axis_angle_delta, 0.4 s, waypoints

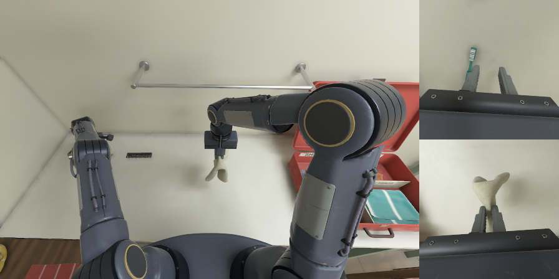R 435 -37 261, 1 -1 -100, 0 100 -1, 11. L 584 579 53, 0 12 -99, -100 1 0, 35. Base. Head 0 50. Camera 47 2 821, 64 0 -77, 0 -100 0

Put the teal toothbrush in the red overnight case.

right position: 0.2 0.0 -0.1; rotation: -0.07 1.00 0.05 0.2; gripper: 0.6
left position: 0.3 0.0 -0.1; rotation: -0.12 0.99 0.08 0.1
base: 5.5 -0.1 0.0
head: -0.1 -0.1
